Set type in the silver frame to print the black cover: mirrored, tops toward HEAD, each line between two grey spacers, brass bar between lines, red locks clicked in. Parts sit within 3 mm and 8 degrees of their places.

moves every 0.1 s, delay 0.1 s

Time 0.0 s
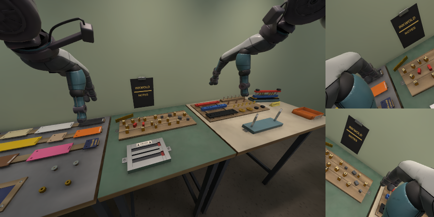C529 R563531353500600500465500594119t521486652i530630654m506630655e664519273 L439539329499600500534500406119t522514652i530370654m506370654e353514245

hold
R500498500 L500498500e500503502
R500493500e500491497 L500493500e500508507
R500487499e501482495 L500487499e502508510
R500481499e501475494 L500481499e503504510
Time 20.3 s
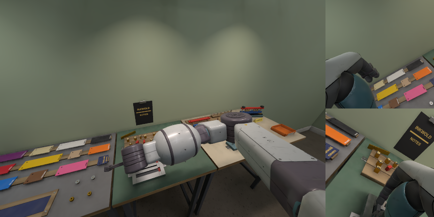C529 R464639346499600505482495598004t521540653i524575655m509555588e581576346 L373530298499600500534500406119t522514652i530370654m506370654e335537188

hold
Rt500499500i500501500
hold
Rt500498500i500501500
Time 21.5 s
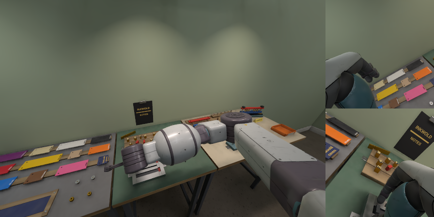C529 R464639346499600505482495598013t521533653i523580655m509555589e581576346 L373530298499600500534500406119t522514652i530370654m506370654e335537188

R500484502500499500500m500500502
R501479503500497500500m500500502
R503481510500491500500e516481501
R506488519499484500500
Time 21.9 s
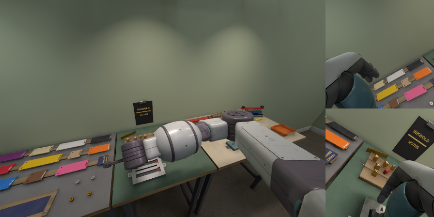C529 R464633347499600505480495598012t521535654i523581655m509554592e582573346 L373530298499600500534500406119t522514652i530370654m506370654e335537188

R510494530499475500500
R513498538499468500500
R514500542499465501500e548479485
R514501541499465501500e539478487
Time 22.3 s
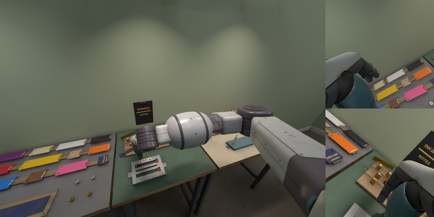C529 R467630357499600504449496586012t521535654i523581655m509554593e597565343 L373529298499600500534500406119t522514652i530370654m506370654e335537188

R512499538500468501500e527480490
R510500533500472502500e514478495
R509500530499475501500
R509501528499477501500
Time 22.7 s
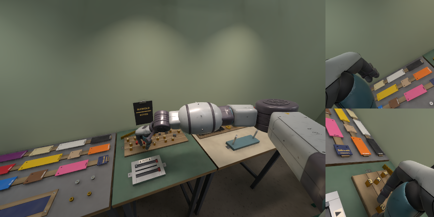C529 R472630371497600503419496559012t521535654i523581655m509554593e608556339 L373529298499600500534500406119t522514652i530370654m506370654e335537188

R509500528499478501500
R509500528499478501500
R507500527500478500500e492514503
R507501527500476500500e488529503
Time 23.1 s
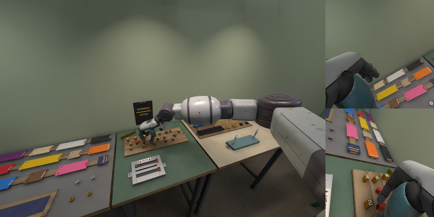C529 R476629384496600501403496525012t521535654i523581655m509554593e608553340 L373529298499600500534500406119t522514652i530370654m506370654e335537188

R508501531500473500500e480540504
R510501535500470500500e469543506
R511504536500469500500e459532510
R511506537499468499500
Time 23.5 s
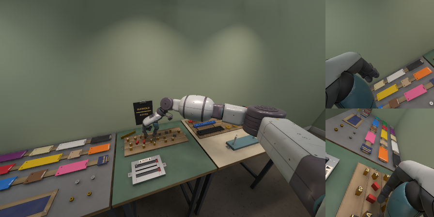C529 R480629397495600499401495487012t521535654i523581655m509554593e600567341 L373529298499600500534500406119t522514652i530370654m506370654e335537189

R509505532500473499500
R505504523500480499500
R503504513501488499500
R502502505
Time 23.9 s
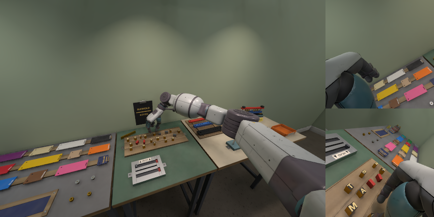C529 R484632409494600496413493451012t521535654i523581655m509554593e582572346 L373530298499600500534500406119t522514652i530370654m506370654e335537188

R502501501501499498500
hold
hold
hold
